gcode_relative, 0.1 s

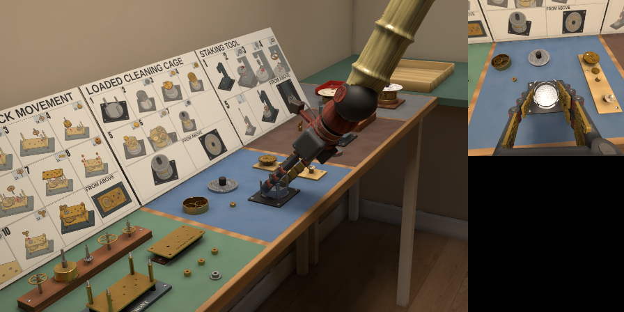R 691 150 43, 64 -18 -75, -28 -96 0, 56. Base. Camera 367 1272 562, 33 -87 -37, -94 -33 -5

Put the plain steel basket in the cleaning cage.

G91 G1 X-0.2 Y-0.7 Z-0.5 A0.0 B0.0 C0.0 S65.9
